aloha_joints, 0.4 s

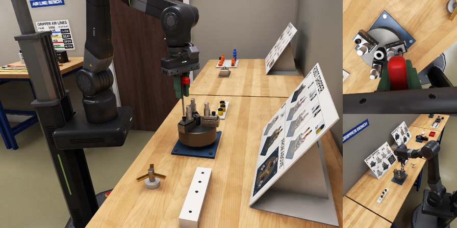R joints 28 26 84 0 69 -151, 439 -278 213, 0 0 -100, -84 -54 0, 17. Torso joints 482. Base. Camera 459 -1055 495, -7 91 -41, 100 4 -8
[0.495, 0.456, 1.475, 0.001, 1.209, -2.637, 0.16, 0.482, 0.000, 0.000, 0.000]

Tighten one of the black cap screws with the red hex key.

[0.498, 0.458, 1.474, 0.002, 1.208, -2.639, 0.00, 0.482, 0.000, 0.000, 0.000]
